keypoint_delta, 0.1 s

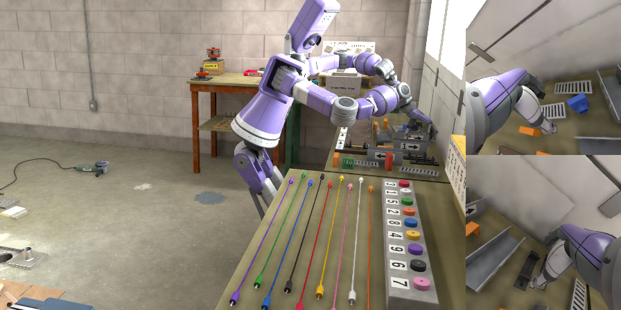R 782 520 1830, -1 100 0, 98 1 -22, 83, tips 15 -2 125, 24 95 126, 7 96 125, -10 40 66. L 838 466 2226, 0 100 0, -98 0 -20, 83, tips 15 2 124, 24 -95 125, 6 -96 125, -10 -40 66. Base. Camera 1499, 0 31 95, 100 0 0

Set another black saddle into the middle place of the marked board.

R501519501505500499496500501t500500500m500500500r500500500 L500500500504501501495501500t500499500i500500500m500501500r500500500 B500500500
